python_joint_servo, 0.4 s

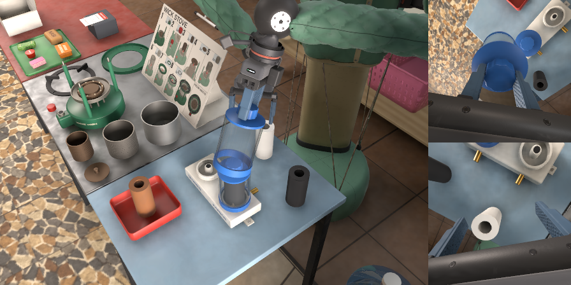R joints -40 134 33 134 -97 51 78, 626 -248 177, 32 0 -95, 2 -100 0, 109. L joints 103 9 -81 78 -93 86 148, 857 -207 411, 31 -19 -93, -92 20 -34, 43. Torso joints 666. Base. Camera 1513 -63 1002, -66 -23 -72, -28 96 -5
right.servo_j([-0.698, 2.339, 0.570, 2.333, -1.700, 0.898, 1.369])
right.gripper.move(0.109)
left.servo_j([1.805, 0.151, -1.422, 1.368, -1.624, 1.505, 2.575])
left.gripper.move(0.043)
torso.move(0.666)
base.move(0.000, 0.000, 0.000)

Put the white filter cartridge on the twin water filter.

right.servo_j([-0.749, 2.347, 0.669, 2.421, -1.729, 0.952, 1.454])
left.servo_j([1.805, 0.150, -1.423, 1.368, -1.625, 1.504, 2.575])
left.gripper.move(0.031)
